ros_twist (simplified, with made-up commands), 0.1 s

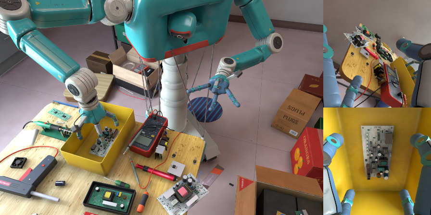R 308 -466 89, 1 1 -100, -100 0 -1, 117, tips 0 -66 123, 65 0 124, 0 64 124, -64 0 124. L 398 -56 133, 64 -76 0, 0 0 100, 74, tips 0 44 123, 90 0 113, 0 -43 123, -96 0 109. Camera 884 -478 725, -64 29 -71, 43 90 -3

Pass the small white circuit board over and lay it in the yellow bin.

right_twist: {linear: {x: -0.004, y: 0.004, z: 0.194}, angular: {x: 0.00, y: 0.00, z: 0.00}}
right_gripper: {position: 0.117}
right_thumb: {thumb_x: 0.000, thumb_y: 0.000, thumb_z: 0.000}
right_index: {index_x: 0.000, index_y: 0.000, index_z: 0.000}
right_middle: {middle_x: 0.000, middle_y: 0.000, middle_z: 0.000}
right_ring: {ring_x: 0.000, ring_y: 0.000, ring_z: 0.000}
left_twist: {linear: {x: 0.000, y: 0.000, z: 0.000}, angular: {x: 0.00, y: 0.00, z: 0.00}}
left_gripper: {position: 0.074}
left_thumb: {thumb_x: 0.000, thumb_y: 0.000, thumb_z: 0.000}
left_index: {index_x: 0.000, index_y: 0.000, index_z: 0.000}
left_middle: {middle_x: 0.000, middle_y: 0.000, middle_z: 0.000}
left_ring: {ring_x: 0.000, ring_y: 0.000, ring_z: 0.000}
